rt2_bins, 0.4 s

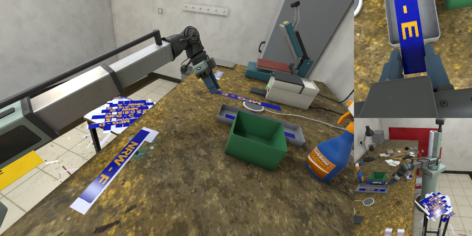R 231 -888 1114, -45 -46 -77, -72 70 0, 34. Camera -271 -502 1385, 74 -34 -58, -36 -93 10

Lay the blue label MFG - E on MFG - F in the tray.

0 117 116 119 129 128 128 177
